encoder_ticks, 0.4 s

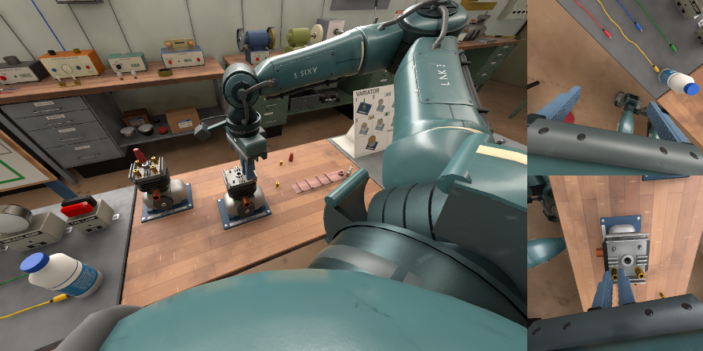R joints 127 56 -125 123 -74 77 158, 372 -236 177, 0 0 -100, 99 -16 0, 10. L joints 122 76 -103 106 -77 105 -137, 391 391 259, -1 0 -100, 21 -98 0, 110. Torso joints 262. Base. Head -40 45. Camera 92 -52 496, 54 -46 -71, -64 -77 0
3498,2689,627,3448,1204,2929,3845,10,3431,2907,874,3255,1168,3241,492,110,262,0,0,2048,1592,2560

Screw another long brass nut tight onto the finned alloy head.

3499,2689,628,3448,1205,2931,3847,20,3431,2907,874,3255,1168,3241,492,110,262,0,0,2048,1593,2560
